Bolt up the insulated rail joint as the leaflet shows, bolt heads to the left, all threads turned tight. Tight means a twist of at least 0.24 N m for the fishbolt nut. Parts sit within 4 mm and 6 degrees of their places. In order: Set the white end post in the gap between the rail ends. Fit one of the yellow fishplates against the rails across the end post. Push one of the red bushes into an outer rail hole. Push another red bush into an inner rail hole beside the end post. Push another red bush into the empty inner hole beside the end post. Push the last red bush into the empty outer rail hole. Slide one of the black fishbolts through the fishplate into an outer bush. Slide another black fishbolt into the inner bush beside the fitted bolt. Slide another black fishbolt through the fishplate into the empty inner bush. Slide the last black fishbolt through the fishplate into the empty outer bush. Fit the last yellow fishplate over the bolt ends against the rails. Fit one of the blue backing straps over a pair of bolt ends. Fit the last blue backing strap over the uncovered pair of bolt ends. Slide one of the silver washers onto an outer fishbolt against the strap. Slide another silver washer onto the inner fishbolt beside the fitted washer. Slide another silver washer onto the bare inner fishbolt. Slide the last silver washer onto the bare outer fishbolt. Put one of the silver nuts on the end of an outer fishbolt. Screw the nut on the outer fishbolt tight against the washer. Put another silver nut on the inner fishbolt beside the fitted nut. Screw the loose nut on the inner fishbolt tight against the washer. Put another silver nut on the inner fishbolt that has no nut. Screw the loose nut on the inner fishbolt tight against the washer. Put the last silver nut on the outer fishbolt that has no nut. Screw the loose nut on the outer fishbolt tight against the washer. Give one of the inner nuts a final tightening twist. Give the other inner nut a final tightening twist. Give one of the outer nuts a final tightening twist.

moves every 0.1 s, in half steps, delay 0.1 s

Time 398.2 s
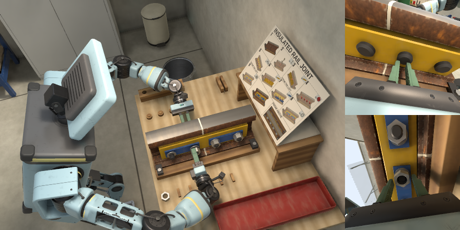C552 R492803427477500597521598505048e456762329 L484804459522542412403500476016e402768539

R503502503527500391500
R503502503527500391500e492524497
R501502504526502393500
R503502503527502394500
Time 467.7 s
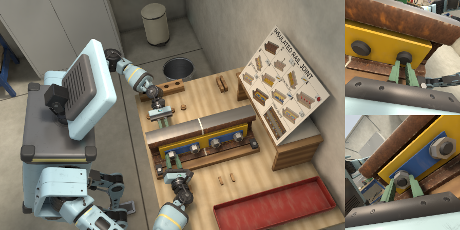C552 R465804424476500597582554520036e441775309 L457804452521543412403500477016e387765550

R498496501476500609500e517468504
R500496500476500600507
R500498500484500564500
R500500500496500517513
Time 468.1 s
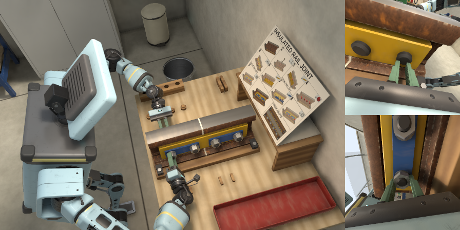C552 R464803424476500597517598504036e444769310 L457804452521543412403500477016e387765550

R500502500510500460500
R502502499521502415500
R503504497525502395500e485528495
R503502497527500391500
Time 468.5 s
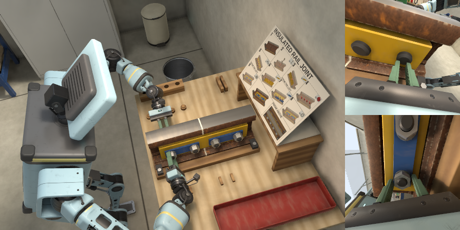C552 R464803424476500597538592509049e443771309 L457804452521543412403500477016e387765550

R504502499527500391500
R502504499527502391500e482530500
R502502499526502393500
R504500499526500393500
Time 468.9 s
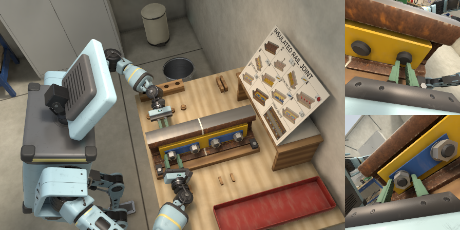C552 R465804424477500597592532522049e440778309 L457804452521543412403500477016e387765550

R504502499526500393500
R504500499525500401480e487526503
R502500499517500437500
R500500497505500485500
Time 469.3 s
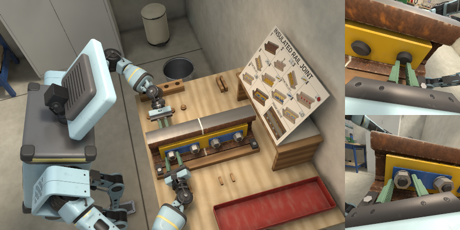C552 R466804424477500597583448520039e436784310 L457804452521543412403500477016e387765550

R497500497490500540500
R496500498480500587500
R496500498474500607492e519468497
R496498498474498610500
